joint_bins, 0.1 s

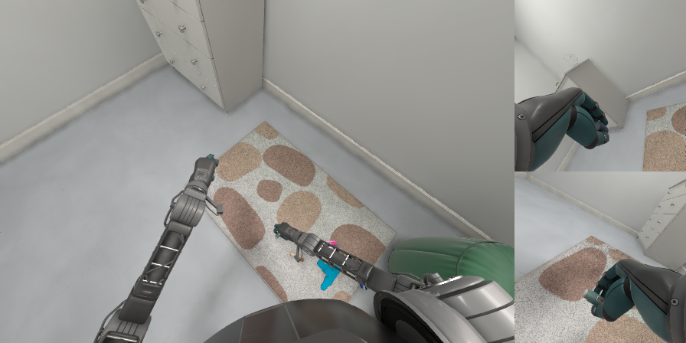R joints -22 28 -39 79 22 -3 -1, 206 -138 159, -2 18 -98, 86 51 8, 16, tips 15 31 124, 24 62 125, 6 62 125, -10 44 56. L joints 2 26 -34 124 -5 -52 23, 499 82 558, 46 -6 -88, -80 40 -44, 12, tips 15 -32 125, 24 -58 126, 7 -61 125, -10 -43 56. Torso joints 21. Base. Head -15 69. Camera 214 -15 1159, 35 -9 -93, -26 -97 0

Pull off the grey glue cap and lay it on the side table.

130 120 130 114 121 126 123 2 128 128 128 128 128 128 128 128 128 128 128 128 141 127 129 121 153 110 120 0 128 128 128 128 128 128 128 128 128 128 128 128 128 128 128 128 128 128
